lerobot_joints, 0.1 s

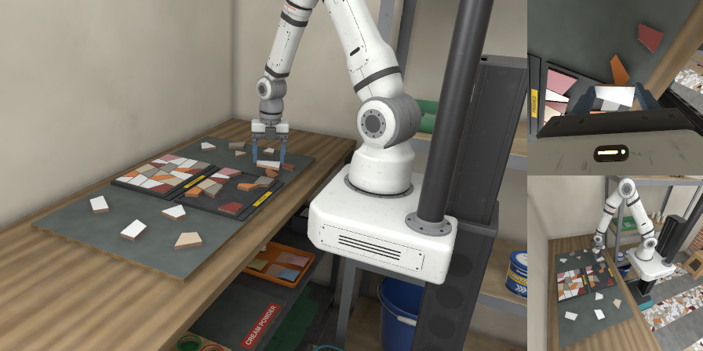R joints 22 29 130 -1 21 39, 430 -150 76, 1 -1 -100, -87 -49 0, 73. Torso joints 591. Base. Camera -115 985 573, 41 -82 -40, -89 -46 4
{"j1.pos": 22.0, "j2.pos": 29.4, "j3.pos": 129.5, "j4.pos": -0.6, "j5.pos": 20.6, "j6.pos": 39.4, "grip.pos": 66, "t1.pos": 591.3, "forward.pos": 0.0, "left.pos": 0.0, "turn_left.pos": 0.0}

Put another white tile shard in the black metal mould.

{"j1.pos": 12.8, "j2.pos": 28.8, "j3.pos": 132.9, "j4.pos": 0.8, "j5.pos": 18.3, "j6.pos": 56.8, "grip.pos": 61, "t1.pos": 591.3, "forward.pos": 0.1, "left.pos": 0.0, "turn_left.pos": 0.0}
